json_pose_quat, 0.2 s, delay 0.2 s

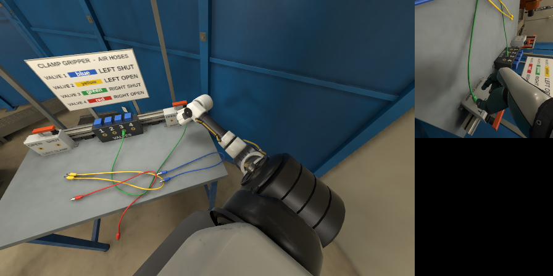R 548 -446 117, 50 -46 -73, 43 87 -25, 14, tips 15 27 124, 15 67 125, 6 44 74, -10 41 66, -21 40 59. Base. Head -48 49. Camera 45 -63 688, 44 -49 -76, -74 -67 0
{"arm": {"position": [0.548, -0.446, 0.117], "rotation": [0.309, 0.170, 0.915, -0.196], "gripper": 0.014, "thumb": [0.015, 0.027, 0.124], "index": [0.015, 0.067, 0.125], "middle": [0.006, 0.044, 0.074], "ring": [-0.010, 0.041, 0.066], "little": [-0.021, 0.040, 0.059]}, "base": [0.000, 0.000, 0.000], "head": [-0.839, 0.856]}

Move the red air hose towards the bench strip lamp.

{"arm": {"position": [0.546, -0.448, 0.117], "rotation": [0.310, 0.166, 0.916, -0.193], "gripper": 0.013, "middle": [0.006, 0.043, 0.074], "little": [-0.021, 0.040, 0.060]}, "base": [0.006, 0.020, -0.021]}
